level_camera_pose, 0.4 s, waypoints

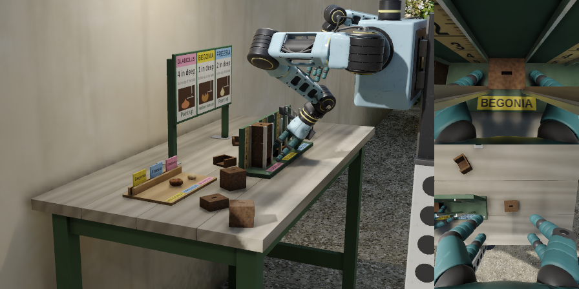R 358 259 2133, -24 97 11, 42 0 91, 74, tips 19 -45 131, 19 45 131, -19 45 131, -19 -45 131. L 208 473 1851, -52 82 23, 42 2 91, 73, tips 19 44 130, 19 -45 131, -19 -92 115, -19 92 115. Base. Camera 498, 0 24 97, 100 0 0
R590565783476597511542500591074t500500500i500500500m500500500r500500500 L552618713448582523542502591073t500500500i500500500m500500500r500500500 B500500500

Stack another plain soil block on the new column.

L552617713448583523542501591068t500498500i500502500m500501500r500499500 B500501500
